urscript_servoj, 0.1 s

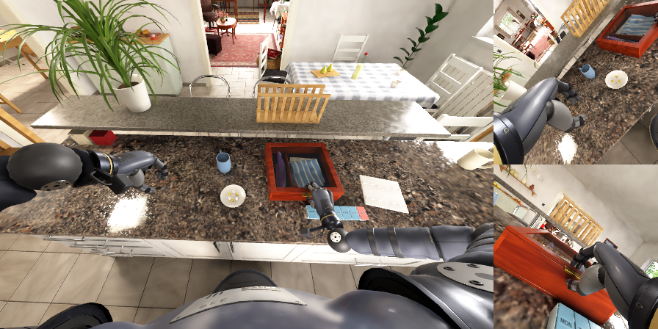R joints 29 65 -95 109 -64 -69 132, 442 -306 80, 69 -2 -72, 72 -1 69, 29, tips 15 25 125, 23 69 125, 6 69 126, -10 40 66, -22 39 60. L joints 87 80 -85 142 66 -63 44, 397 223 318, 0 0 -100, -91 42 0, 30, tips 15 -24 124, 24 -69 125, 7 -69 125, -10 -40 66, -22 -39 60. Torso joints 918. Base. Head -6 52. Camera 125 -7 713, 62 -6 -78, -10 -100 0
servoj([0.5010, 1.1390, -1.6659, 1.9006, -1.1093, -1.2013, 2.2991]) # right
rq_move(179) # right
set_thumb([0.015, 0.025, 0.125]) # right
set_index([0.023, 0.069, 0.125]) # right
set_middle([0.006, 0.069, 0.126]) # right
set_ring([-0.010, 0.040, 0.066]) # right
set_little([-0.022, 0.039, 0.060]) # right
servoj([1.5107, 1.3902, -1.4863, 2.4853, 1.1541, -1.0993, 0.7619]) # left
rq_move(176) # left
set_thumb([0.015, -0.024, 0.124]) # left
set_index([0.024, -0.069, 0.125]) # left
set_middle([0.007, -0.069, 0.125]) # left
set_ring([-0.010, -0.040, 0.066]) # left
set_little([-0.022, -0.039, 0.060]) # left
set_torso([0.918])
set_base([0.000, 0.000, 0.0000])
set_head([-0.0990, 0.9019])

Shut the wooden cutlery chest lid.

servoj([0.4934, 1.1502, -1.6674, 1.9215, -1.1112, -1.2084, 2.2911]) # right
rq_move(185) # right
set_index([0.023, 0.066, 0.125]) # right
set_middle([0.006, 0.067, 0.125]) # right
set_little([-0.021, 0.039, 0.060]) # right
servoj([1.5114, 1.3921, -1.4858, 2.4877, 1.1546, -1.0996, 0.7623]) # left
set_thumb([0.015, -0.025, 0.124]) # left
set_index([0.023, -0.070, 0.125]) # left
set_middle([0.007, -0.070, 0.125]) # left
set_little([-0.021, -0.039, 0.059]) # left
